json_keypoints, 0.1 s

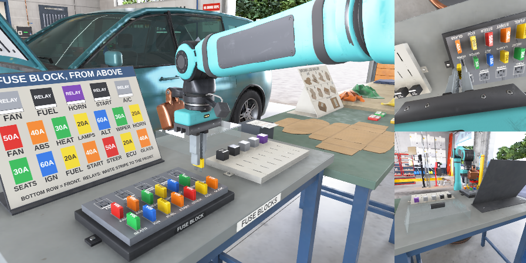R 480 -191 88, 0 0 -100, 18 98 0, 8. Camera 123 389 354, 51 -81 -28, -85 -53 1
{"arm": {"points": [480.1, -190.1, 207.8, 477.0, -204.1, 87.8, 482.1, -177.0, 87.7]}}

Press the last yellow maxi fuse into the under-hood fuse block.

{"arm": {"points": [483.1, -182.9, 193.6, 481.1, -192.6, 73.6, 484.8, -173.0, 73.6]}}
